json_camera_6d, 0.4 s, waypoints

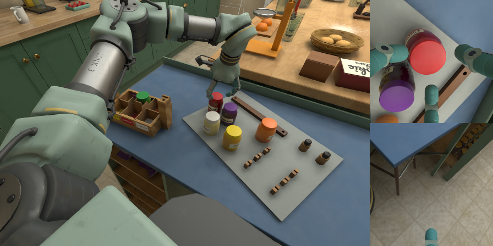R 507 323 135, -2 -20 98, 99 16 5, 142, tips 0 -82 147, 71 41 147, -71 41 147. L 125 -120 681, -6 49 87, -22 -86 46, 59, tips 0 38 147, 32 -19 147, -33 -19 147. Base. Head 38 46. Camera 521, 0 -69 -72
{"right": {"position": [0.507, 0.323, 0.135], "rotation": [0.168, -0.966, -0.199, 0.986, 0.160, 0.052], "gripper": 0.142, "thumb": [0.000, -0.082, 0.147], "index": [0.071, 0.041, 0.147], "middle": [-0.071, 0.041, 0.147]}, "left": {"position": [0.125, -0.120, 0.681], "rotation": [-0.973, 0.166, -0.158, -0.222, -0.857, 0.465], "gripper": 0.059, "thumb": [0.000, 0.038, 0.147], "index": [0.032, -0.019, 0.147], "middle": [-0.033, -0.019, 0.147]}, "base": [0.000, 0.000, 0.000], "head": [0.659, 0.803]}

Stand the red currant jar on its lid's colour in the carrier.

{"right": {"position": [0.507, 0.323, 0.136], "rotation": [0.167, -0.966, -0.199, 0.986, 0.160, 0.052], "gripper": 0.142, "thumb": [0.000, -0.082, 0.147], "index": [0.071, 0.041, 0.147], "middle": [-0.071, 0.041, 0.147]}, "left": {"position": [0.123, -0.100, 0.704], "rotation": [-0.973, 0.165, -0.160, -0.222, -0.857, 0.465], "gripper": 0.059, "thumb": [0.000, 0.038, 0.147], "index": [0.032, -0.019, 0.146], "middle": [-0.033, -0.019, 0.147]}, "base": [0.000, 0.000, 0.000], "head": [0.658, 0.803]}
